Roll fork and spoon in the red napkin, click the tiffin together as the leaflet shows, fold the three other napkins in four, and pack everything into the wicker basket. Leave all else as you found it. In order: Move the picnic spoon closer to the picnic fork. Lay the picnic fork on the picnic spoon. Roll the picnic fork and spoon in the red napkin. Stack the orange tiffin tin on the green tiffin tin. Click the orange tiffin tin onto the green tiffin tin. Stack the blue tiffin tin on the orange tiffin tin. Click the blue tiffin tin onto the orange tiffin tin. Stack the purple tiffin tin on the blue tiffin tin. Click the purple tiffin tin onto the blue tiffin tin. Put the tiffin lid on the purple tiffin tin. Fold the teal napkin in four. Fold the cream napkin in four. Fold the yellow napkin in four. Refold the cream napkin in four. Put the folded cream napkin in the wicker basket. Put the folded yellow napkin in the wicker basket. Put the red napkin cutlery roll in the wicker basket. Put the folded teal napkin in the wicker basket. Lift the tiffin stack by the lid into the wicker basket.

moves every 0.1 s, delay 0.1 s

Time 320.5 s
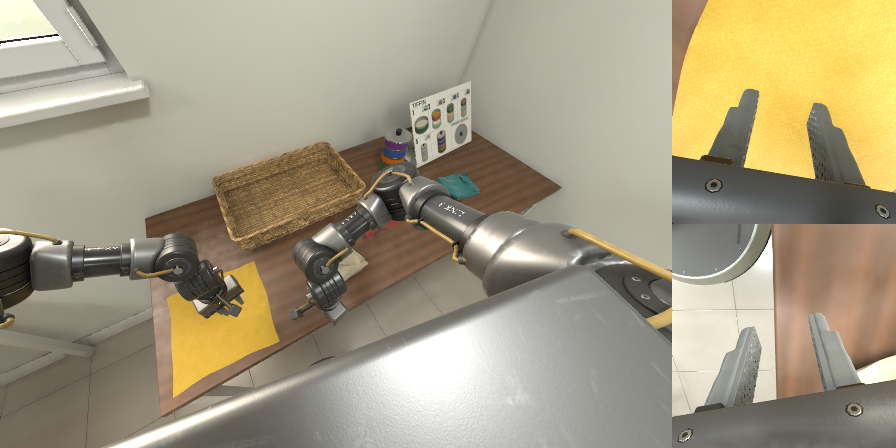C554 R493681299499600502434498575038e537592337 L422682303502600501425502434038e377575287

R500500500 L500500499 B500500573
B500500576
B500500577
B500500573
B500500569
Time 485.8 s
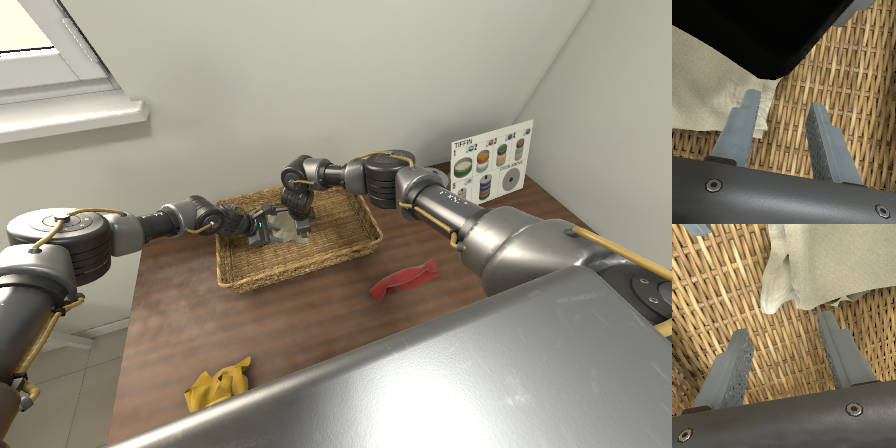C554 R470673371493598519474480594050e528584340 L450673364547582532530519407036e394579296

R518465496498499499500e521474515 L487469484495492505500
R523469495497498499500e524473515 L484472481495493506500
R530476494497498499500e528473514 L480477478494496508500
R535481494497499498500e531472512 L478481476493499509500
R539485494497499498500e533474510 L476484473493501509500
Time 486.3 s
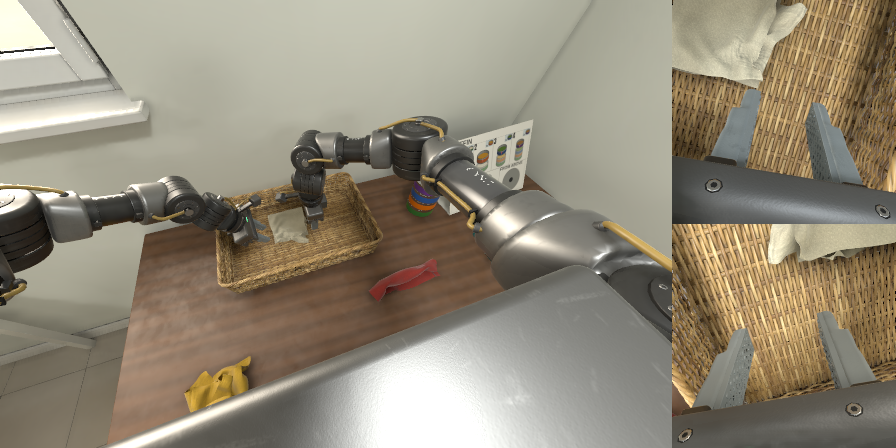C554 R482657368495599515470484594050e540571347 L441658354533590529538515409036e384564294

R539489494497499499500e534476508 L475487472493501509500
R539491494497499499500e534480506 L473489472494501509500
R540493494497499499500 L473492472494501509500
R540495494497500499500 L472494472494501508500e491483492
R538497495498500499500 L474496473495501507500e490483492
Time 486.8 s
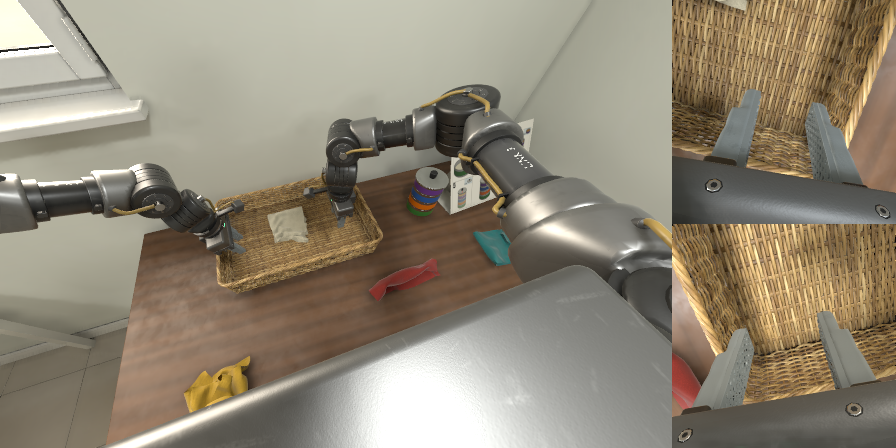C554 R503651365496599510469489594050e559560351 L427651339518597518535511407036e378551290

R532499496 L479498478496501506500e492491493
R523500497499499499500 L484500483497500505500e496495496
R511499499 L491500491
R503499500499500500500
hold
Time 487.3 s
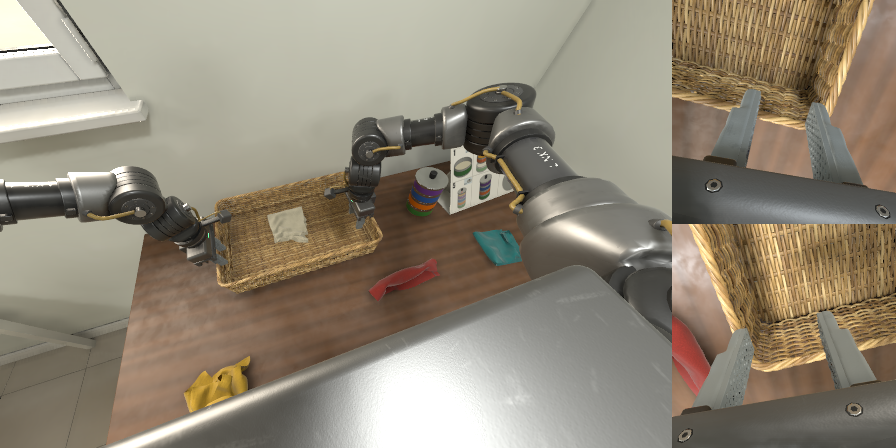C554 R515650363497600509468491594050e572558350 L418650330510599513533509406036e374546287

hold
hold
hold
L501500500
L501500500
hold
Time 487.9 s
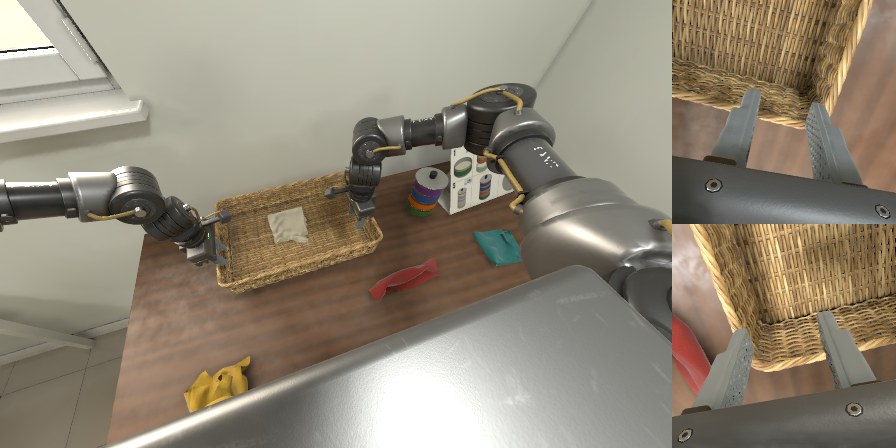C554 R515650363497600508468491594050e573559350 L418650330510599513533509406036e374546287

hold
B496500500
B486500500
B471500500
B457500500
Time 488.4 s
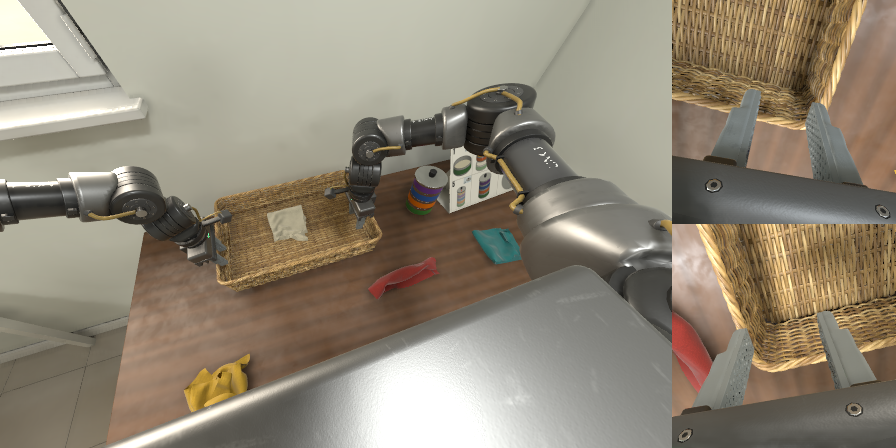C554 R516651362497600507468492594050e573558349 L419651330510599512533508406036e374546287

B448500501
B444500501
B444500501
B451500500
B462500500
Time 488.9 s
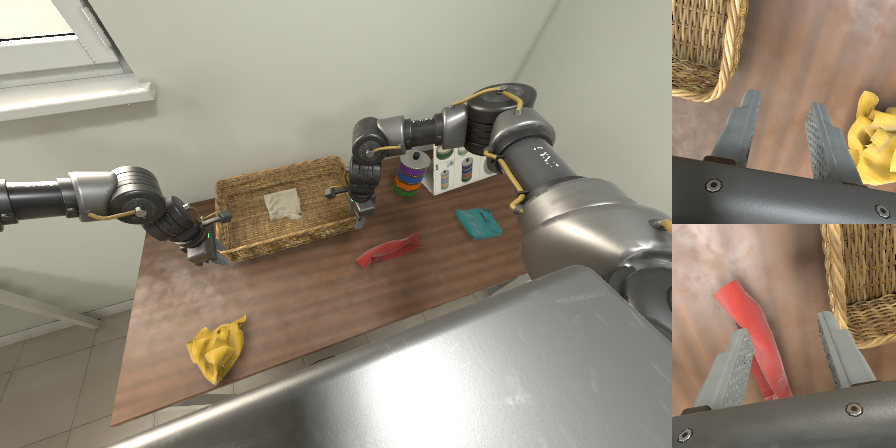C554 R515650364497600509468491594050e571559355 L418650331510599514533510406036e372546292

B476500500
B491500500
hold
hold
hold
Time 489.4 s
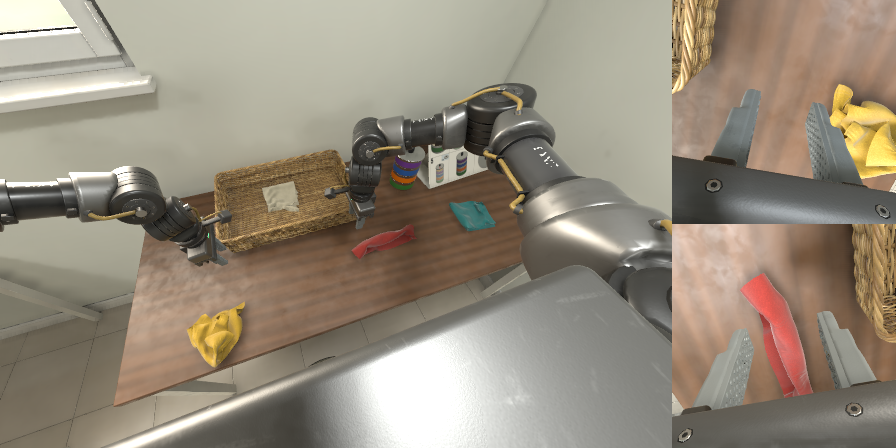C554 R515650363497600508468491594050e573559350 L419650330510599513533509406036e374546287

hold
hold
hold
hold
hold
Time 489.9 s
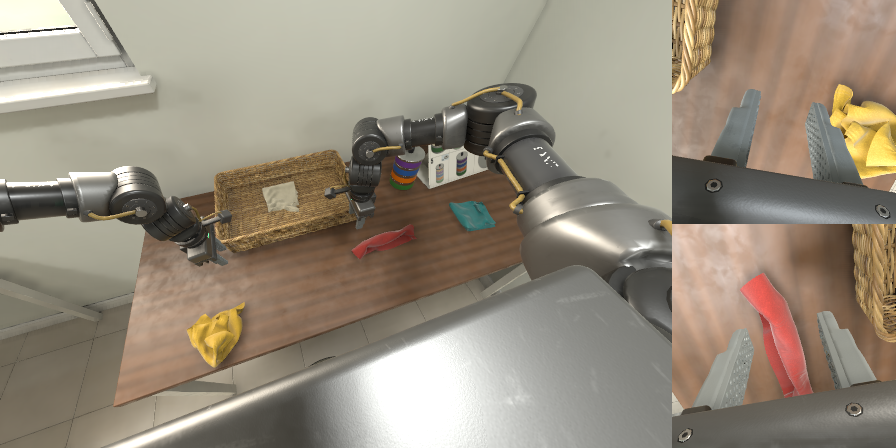C554 R515650363497600508468491594050e573559350 L418650331510599513533509406036e374546288

hold
L493503492499500500500
L486507484499500501500
L479512477498500502500e482512484
L474516474497500502500e480517481
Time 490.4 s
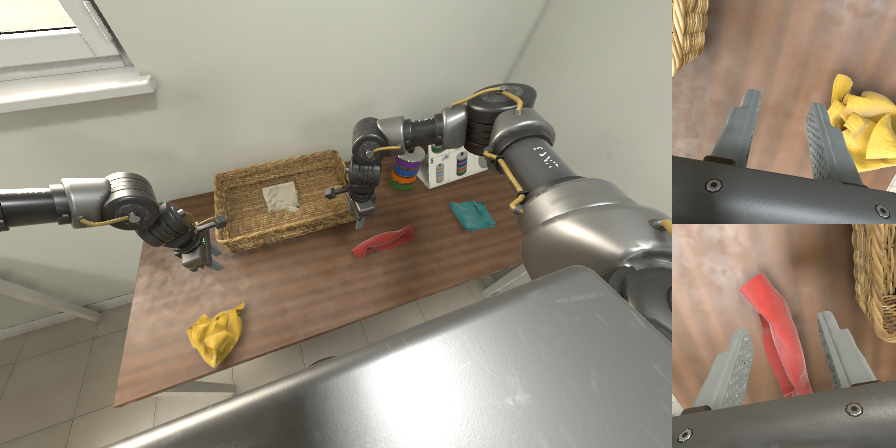C554 R515650363497600508468491594050e572559350 L414652326509599512533508406036e371547285

L474520473497501502500
L476522474497501502500
L479525475496500502500e487522483
L480528476496500502500
L481531478496500502500
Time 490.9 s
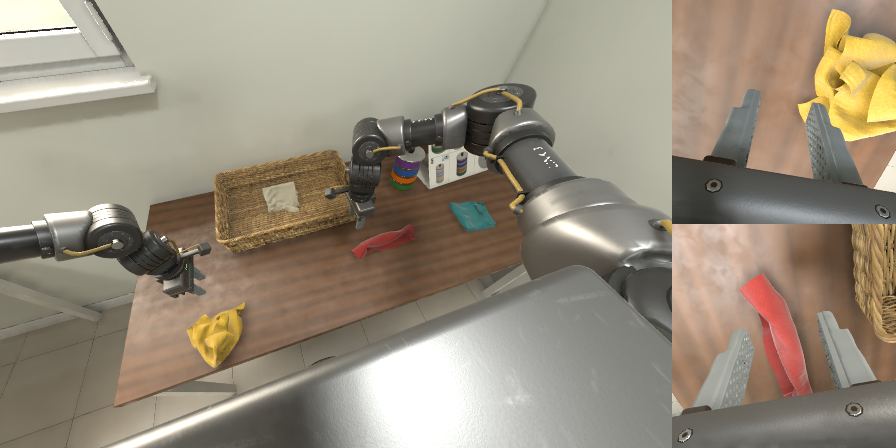C554 R515651363497600508468491594050e573559350 L401665312506600505532503405036e363557275

L483533479496500502500
L487535483497500503500
L490535486497500503500e501530493
L493529489
L495521492498500501500
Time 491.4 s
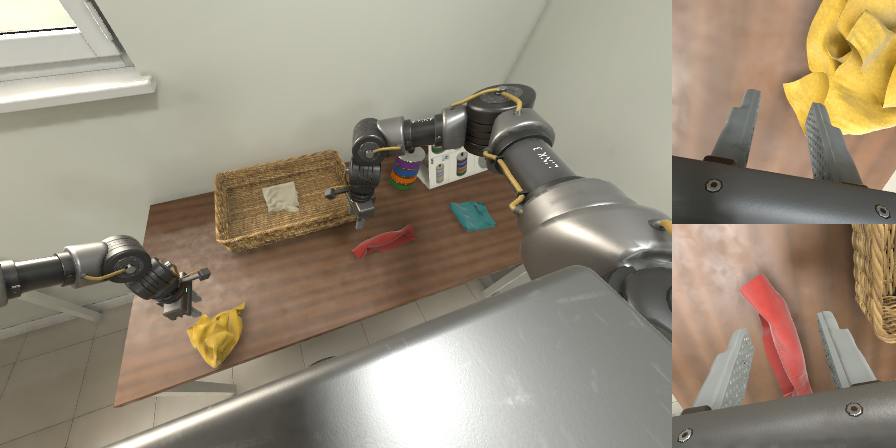C554 R515650363497600508468491594050e573559350 L394683302502600498532498405036e361570271

L498511497
hold
hold
hold
L500508500
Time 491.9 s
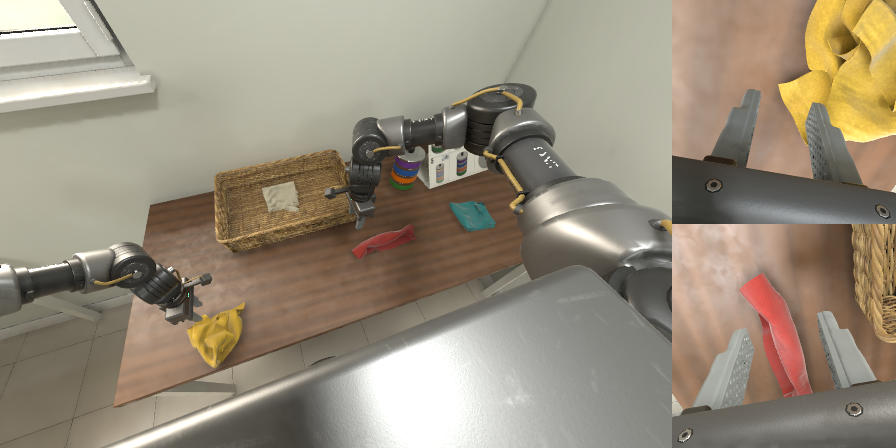C554 R515650363497600508468491594050e573559350 L393687301501600497532497405036e362575270

L500516500
L500519501
L500518501
L500511501
hold
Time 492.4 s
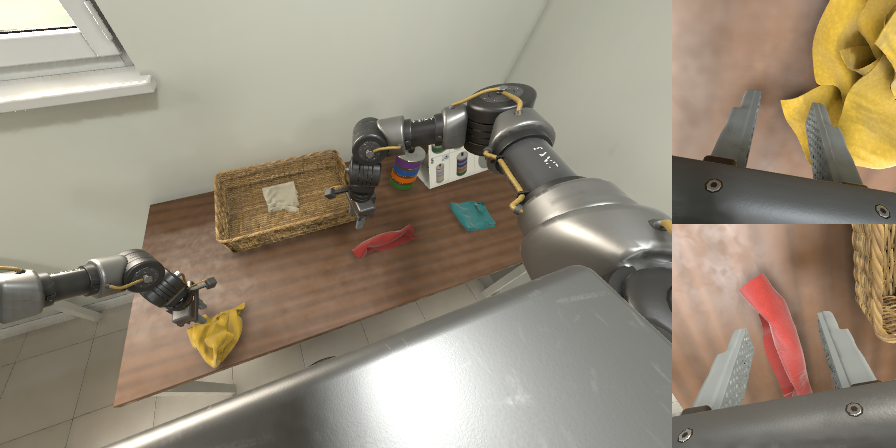C554 R515650363497600508468491594050e573559350 L393695301501600497532497405036e365580271

hold
hold
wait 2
L500501500
L500502500
L500502499
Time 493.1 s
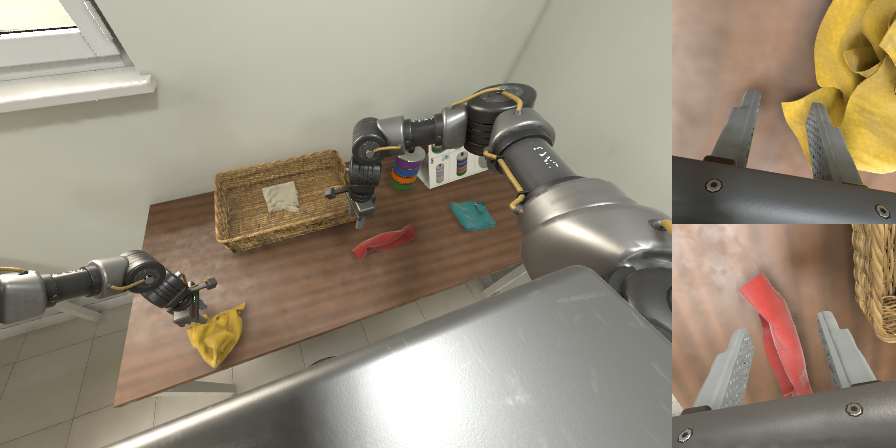C554 R515650363497600508468491594050e573559350 L393696302501600497532497405036e365581271

L500502499
L500502500
L500502500
L500502500
hold
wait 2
